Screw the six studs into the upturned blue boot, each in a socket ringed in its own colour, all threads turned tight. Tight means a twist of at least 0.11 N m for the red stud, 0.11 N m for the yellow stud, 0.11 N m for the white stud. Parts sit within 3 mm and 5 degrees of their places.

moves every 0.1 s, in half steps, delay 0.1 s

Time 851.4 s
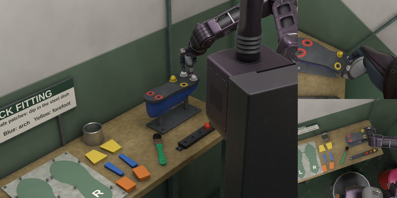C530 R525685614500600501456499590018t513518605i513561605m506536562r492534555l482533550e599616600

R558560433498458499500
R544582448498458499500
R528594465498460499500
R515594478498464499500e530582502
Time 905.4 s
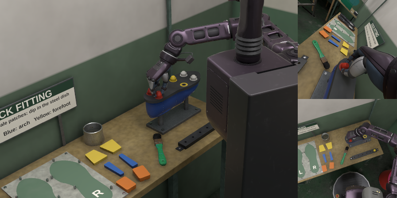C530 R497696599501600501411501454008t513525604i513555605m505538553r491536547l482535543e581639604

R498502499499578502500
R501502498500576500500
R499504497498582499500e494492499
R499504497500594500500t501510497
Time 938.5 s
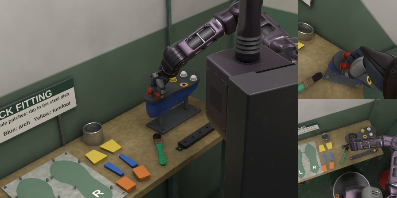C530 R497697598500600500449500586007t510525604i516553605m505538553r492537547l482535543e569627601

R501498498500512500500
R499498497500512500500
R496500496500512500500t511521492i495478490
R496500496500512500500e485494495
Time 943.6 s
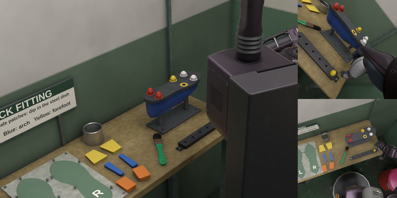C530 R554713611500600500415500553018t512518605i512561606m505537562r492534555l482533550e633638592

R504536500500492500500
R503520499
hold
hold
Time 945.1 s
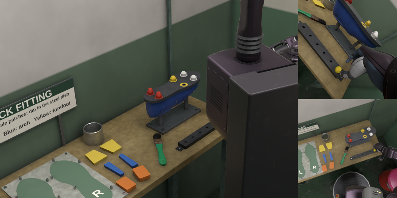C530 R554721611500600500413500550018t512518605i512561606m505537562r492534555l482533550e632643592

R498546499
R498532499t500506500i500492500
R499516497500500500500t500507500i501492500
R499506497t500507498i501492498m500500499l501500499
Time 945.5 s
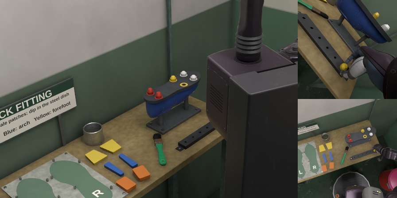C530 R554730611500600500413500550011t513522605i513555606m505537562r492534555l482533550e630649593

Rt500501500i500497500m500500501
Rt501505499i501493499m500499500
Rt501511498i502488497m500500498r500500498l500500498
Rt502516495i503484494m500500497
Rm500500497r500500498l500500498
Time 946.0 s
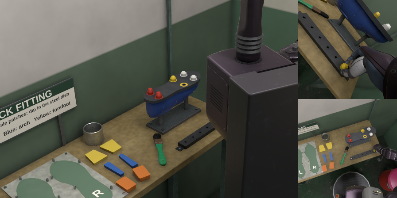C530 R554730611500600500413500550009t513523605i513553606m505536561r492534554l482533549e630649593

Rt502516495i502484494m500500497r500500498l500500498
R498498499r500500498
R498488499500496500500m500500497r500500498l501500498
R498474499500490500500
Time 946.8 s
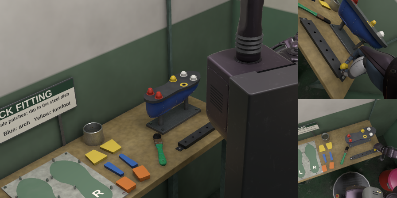C530 R554722612500600500408500540008t513524604i513553605m506537555r492534550l482534545e630642593

R485408504500462500500e505450494
R484408501500460500500m500501499r499501499l500501499e514476489
R482408500500458500500e508488493
R477410502498458499500
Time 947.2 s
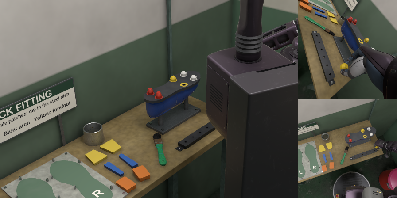C530 R551703613500600501401500513008t513524604i513553605m506537553r492534548l482534543e631631592

R462418506498460499500
R444430510500460500500r500501499
R429450514500460500500
R420470518500460500500
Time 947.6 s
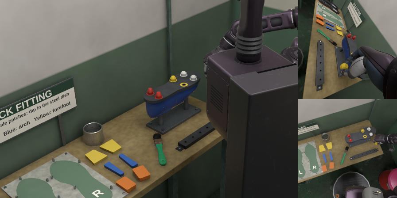C530 R545689614500600500401500488009t513524604i513553605m506538553r491535547l482535543e626629595

R418486517500462500500e406506536
R420496516500466500500e407510530
R431502513500472500500e418514522
R446506509500476500500e433514514
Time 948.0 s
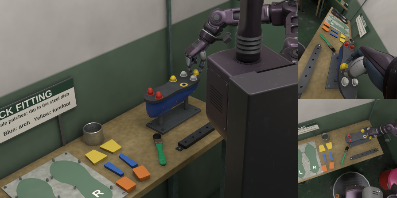C530 R527685618500600499408500460009t513524604i513553605m506538553r491535547l482535543e604631603

R464508505502482501500
R479510503502490501500
R491508500502496501500
R496502498
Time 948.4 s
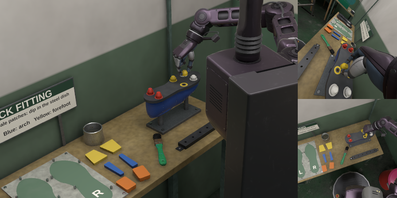C530 R521687620500600500413500450009t513524604i513553605m506538553r491535547l482535543e597633604

hold
hold
R499500497500500500500
R499502497500492500500
R498510499500476500500
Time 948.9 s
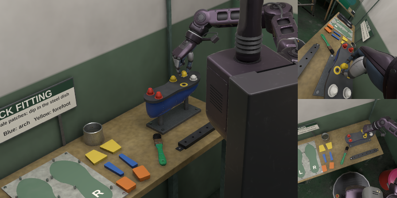C530 R520687620500600500413500450009t513524604i513553605m506538553r491535547l482535543e597633604

R498516499500464500500
R497524496500460500500
R498524495500462500500
R500522496500466500500
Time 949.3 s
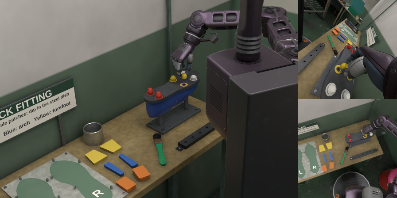C530 R520690620500600500426500433009t513524604i513553605m506538553r491535547l482535543e592637605

R499516497500474500500
R499512497
R499510497
R501506498
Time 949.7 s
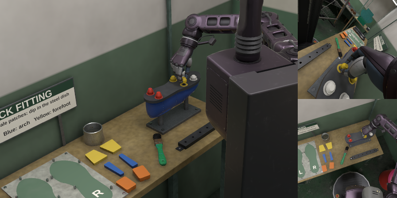C530 R520694620499600499439499421009t513524604i513553605m506538553r491535547l482535543e587641604

R499504497
R499504497
R499506497
R499506497
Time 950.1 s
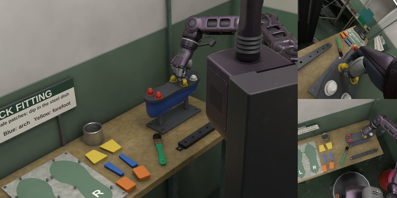C530 R520695620500600499439499421009t513524604i513553605m506538553r491535547l482535543e587641604

hold
hold
R498502499501514498500t502515496i502485495r500501500
R500502500501530498500e529486501
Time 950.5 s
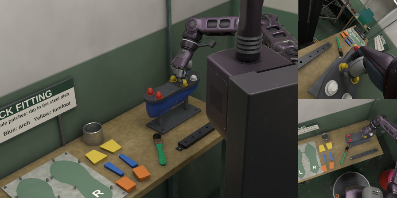C530 R520696620500600500438499421009t513524604i513553605m506538553r491535547l482535543e587642605

R503502499500558500500t501514496i502486496
R501502498500582500500
R500502500500598500500t501513497e571460493
R500502500500600500500t502512497
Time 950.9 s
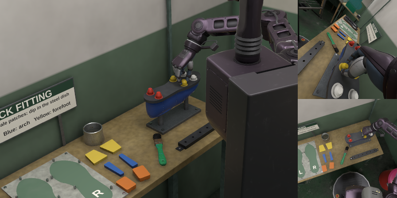C530 R520696620501600500415500447008t513524604i513554606m506538553r492536547l482535543e596639604

R498502499502594501500
R499502497502584501500e489404486
R499502497499568502500
R501502498499556502500e460420482
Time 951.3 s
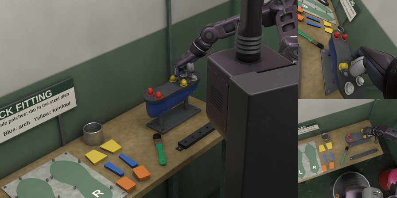C530 R520696620500600501401500515009t513524604i513553606m506537553r492536547l482535543e599619601

R502504496498550499500e482466491
R501504494498564499500e514530507
R501504498500586500500
R500502500502604501500
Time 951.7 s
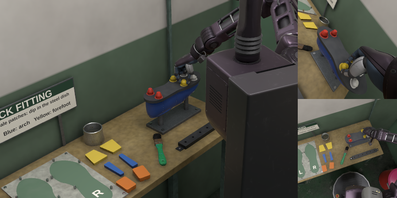C530 R520696620501600499411501546008t512525604i513554606m506537553r492536547l482535543e597616601

R499502497503610499500
R497502496501612498500e424508505
R497502496500614500500e399478492
R499502497500614500500e380452476
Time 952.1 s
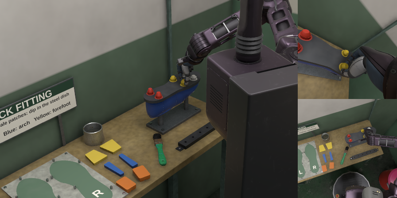C530 R521696620500600499473501596009t513524604i513553606m506537553r492536547l482535543e586621602

R499502497501616498500e375452465
R499502497502612496500e385468461
R499502497501604498500t501510498i502489497e400478459
R499502497500578500500t501504499i501496499e428490469
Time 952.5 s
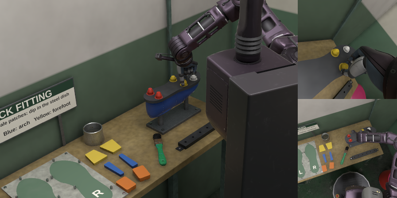C530 R521696620500600500548500588009t513524604i513553606m506537553r492536547l482535543e563614595

R497500496500552500500t500499500i500501500e453498479
R497502496500516500500t501497500i500503500
R499502497501484498500t501495500i500505500
R501502498501448498500t501494500i500508499m500499504r500500502l500498502
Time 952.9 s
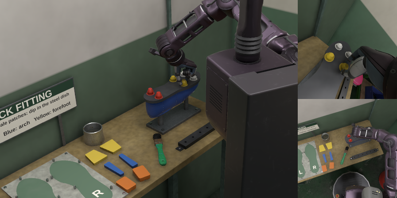C530 R520696620499600500570500571012t513522605i513556606m506537553r492536547l482535543e558613593

R501500498500418500500t500497500i500505499m500500505r500500503l500499504
R500498496497400501500m500500506r500499503e585498531
R500498496498390499500i500499500m500500505r500498505l500500502e608518540
R501500498499388502500m500500504l500500501e625542541
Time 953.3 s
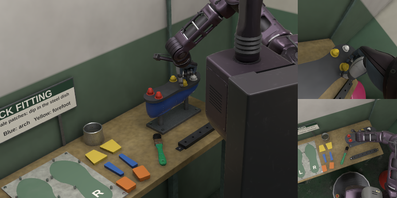C530 R520696620500600499520501598019t513518605i513562605m506537558r492535550l482534546e573612598

R498500499501386503500m500500503r500499504l500500501e631552533
R498498499501388503500r500500502l500500501e619548521
R501498498502390501500l500500501e597532508
R499500497500396500500r500500501l500500501e567514500
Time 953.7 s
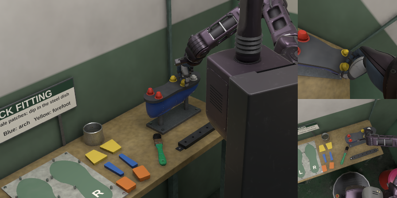C530 R520696620500600499454501589018t513518605i513561605m506537562r492534555l481533547e591619602

R499500497498404499500l501500501
R498498499499418502500l501500501
R497498501501432503500l500500501e513508500
R495498502501436503500l500500501e527554509
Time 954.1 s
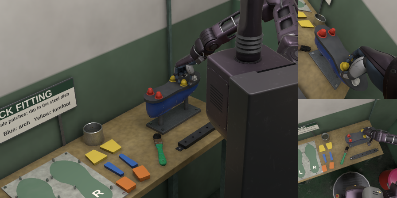C530 R521696620501600499407501536018t513518605i513561605m506537562r492534556l482533549e599619601

R500500500500432500500
R501500498500422500500
R500500496500410500500
R498498495500402500500
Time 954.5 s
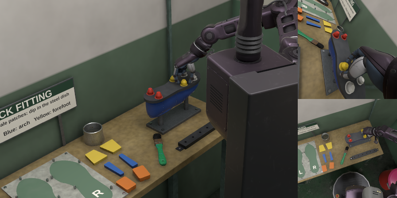C530 R521697620501600500401501488018t513518605i513561605m506537562r492534556l482533549e602635604

R497498496501398503500e438542507
R497500496501408503500t500505500i500496500
R497498496502428501500
R500500496501458498500t500505500i500495500
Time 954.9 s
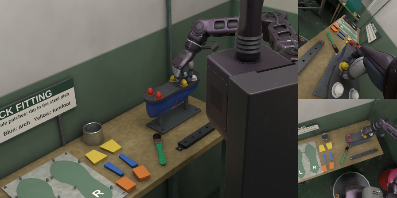C530 R520696620499600500424499435017t513519605i513560605m506537562r492534556l482533549e592641605

R501498498501494498500t500505500i500495500e494492499
R501500498500528500500i500495500
R501500498501562498500t500502499i500498499
R499500497501586498500t501505498i501494498m500500499r500500499
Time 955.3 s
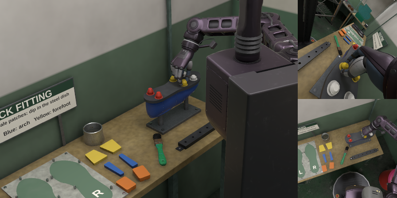C530 R520696620500600500427500432010t513523605i513555606m506537562r492534556l482533549e593641605

R499500497501600498500t501510497i501490497m500500497r500500497l500500498e566454493
R499498497502600501500t501511497i501489497l501500498
R499498497501588503500i501489497m500500497
R499498497501578503500m500500497r500500498l501501498e491408487
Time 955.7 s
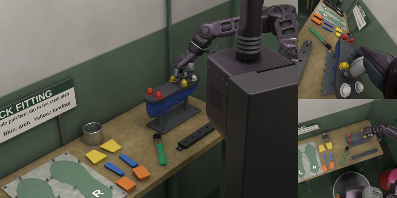C530 R521697620501600500400501490008t513525604i513555605m506537559r492534553l482533548e602630603

R499498497499568502500i502489497r500500498l500500498e470408485
R499498497498558499500m500500497r500500498l500500498e477440488
R500500496498562499500e500498500
R499500497500580500500t502511497m500500498r500500498l500500498
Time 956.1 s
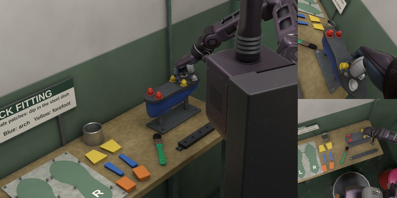C530 R521697620500600500405500530008t512525604i513554605m506537557r492534551l482534546e598618601

R498498499502596501500m500500498r500500498
R498498499502606501500
R496498498500612500500t502510497m500501498r500501498l500501499e437514507
R496498498500614500500e411488499
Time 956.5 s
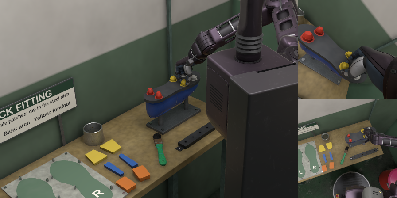C530 R521697620500600499447501585008t512525604i513555605m506537554r492534549l482534544e593624603

R497498496501616498500e387458484
R499498497501616498500e372448470
R499498497501614498500e375448459
R499498497501608498500e392468458
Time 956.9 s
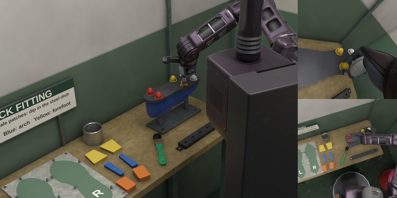C530 R521697620500600499513501599009t512524604i513554605m506538553r492535548l482535543e576618600

R499496497500592500500t502506499i501494499r500501500e414480462
R498496499500566500500t500501500i500499500r500500499e442494473
R498498499500540500500t500498500i500502500r500499500
R499498497t500496500i500504500r500499500
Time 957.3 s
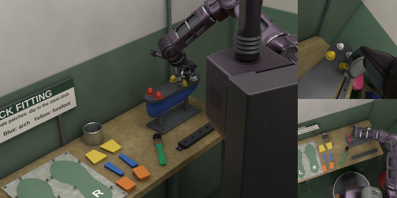C530 R521696620500600500568500573010t512523604i513555605m506538553r492535548l482535543e559613593

Rt501496500i500504500
Ri500503500m500500501r500500501l500500501
Ri500502500m500499504r500499502
Rt500499500m500498506r500500504l500499504
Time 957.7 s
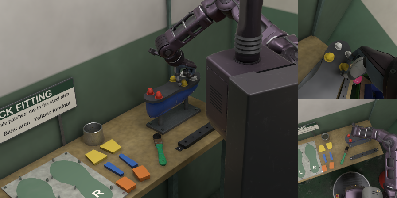C530 R521696620500600500574500567016t512519604i513559605m506538553r492534548l482535543e558614593

Ri499501500m500499506r500500503l500499503
Rt500499500m499500505r500500502
Rm499500504r500501503l500500501
Rm500500502r500500504l501499503
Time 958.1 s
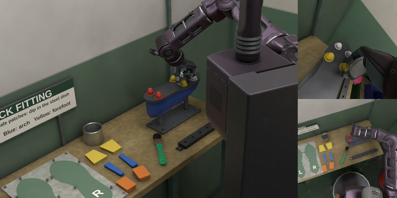C530 R521696620500600500574500567017t512518604i512560605m505536560r492534552l482534547e558614593

R501500498m500500501
hold
Rl500500501
hold
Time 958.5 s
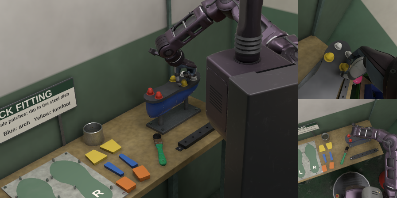C530 R521697620500600500574500567018t512518604i512561605m505536562r492534555l482533550e558614593

R499500497500488500500
R499500497500472500500
R499498497500444500500
R500498496500420500500
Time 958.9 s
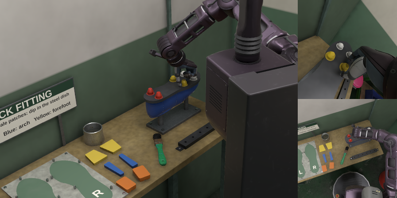C530 R521697620500600499559500580018t512518604i512561605m505536562r492534555l482533550e560612593

R500500496500400500500e582500529
R502500496500392500500e610528543
R501500498499386502500e628544543
R500500500499386502500e625548531
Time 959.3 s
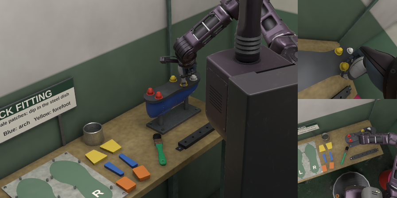C530 R521697620501600499501501600018t512518604i512561605m505536562r492534555l482533550e573613598

R498500499501386503500
R499498497501392503500e591528505
R499500497500396500500e569522501
R501500498498404499500e546510498
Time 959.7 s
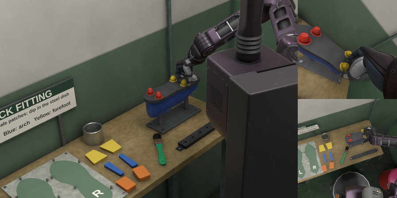C530 R521697619501600500431501572018t512518604i512561605m505536562r492534555l482533550e595620602

R500500500499418502500
R497500501501430503500e507500499
R496500500502434501500
R498500499500432500500
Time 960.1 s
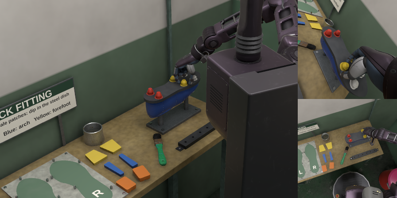C530 R521697620500600500402500520018t512518604i512561605m505536562r492534555l482533550e601623602

R501500498500424500500
R501498498500410500500
R497498496500402500500
R496498494499400502500e441544507
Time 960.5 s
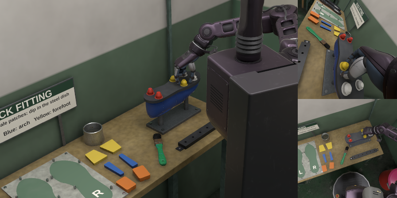C530 R521697620501600500407501463018t512518604i512561605m505536562r492534555l482533550e599638604

R496500494499408502500t500505500i500494500
R497498496502428501500
R499500497502458501500i500494500
R501500498501494498500t500504500i500495500
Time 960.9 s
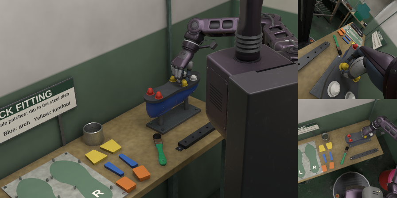C530 R520697620499600500434499425011t512522604i512556606m505536562r492534555l482533550e589642605

R502500496501528498500t500504500i500498500
R501500498501562498500t501502500i501496499e555480501
R501500498500586500500t502506498i502491497m500500499r500500499l500500499
R501500498500598500500t502510497i502487496m500500497r500500497l500500498
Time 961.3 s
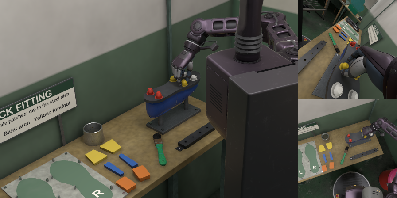C530 R521697620500600500418500443009t512523605i513555606m505536562r492534555l482533550e593641604

R501500498500600500500t502511497l501500498e549440491
R501498498500590500500t502510497m500500497l501500498
R499498497502580501500m500500497r500500498l501500498
R499500497500570500500r500500498l500500498e479418488
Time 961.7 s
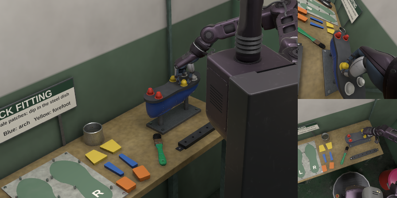C530 R521697620500600500401500511008t512524604i513554605m505536558r492534552l483533547e602626602

R500500496500560500500m500500497r500500498l500500498e486456493
R501500494498568499500r499500498l500500498e504510502
R502500496500584500500
R501500498500600500500t504509498m500501498r500500498l500501498
